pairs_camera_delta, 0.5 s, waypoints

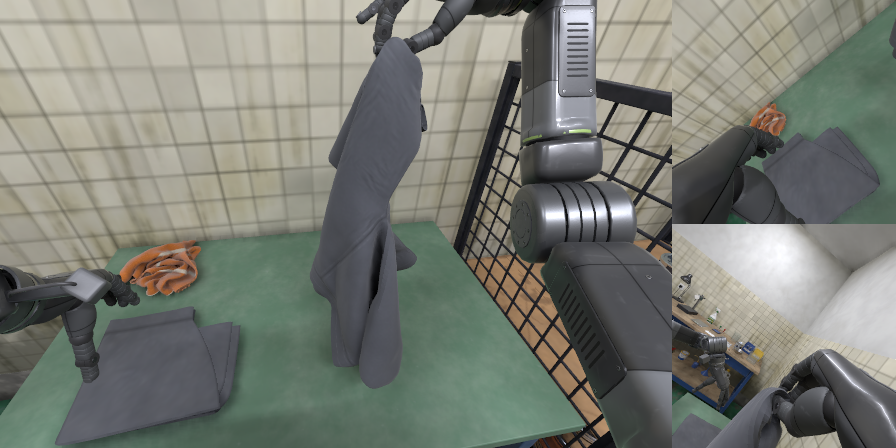R 65 -205 350, -63 70 33, -75 -44 -50, 0, tips 22 47 121, 19 62 125, 5 43 123, -12 49 122, -27 88 110. L -315 151 413, 0 82 57, 15 57 -81, 96, tips 15 12 123, 21 -106 124, 4 -106 125, -13 -107 122, -28 -104 102. Base. Head -9 34. Camera 1455, 0 -82 -57

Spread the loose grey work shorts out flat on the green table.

R: position x=-3 y=+5 z=-8 rotation rx=+0.0 ry=-12.1 rz=-8.5 thumb thumb_x=-2 thumb_y=+26 thumb_z=-16 index index_x=+0 index_y=-18 index_z=-7 middle middle_x=+0 middle_y=-7 middle_z=-5 ring ring_x=+0 ring_y=+0 ring_z=+0 little little_x=+0 little_y=-1 little_z=+0 | L: position x=+0 y=+0 z=+0 rotation rx=+0.1 ry=+0.0 rz=+0.0 | base forward=+0 left=+0 turn_left=+0.0
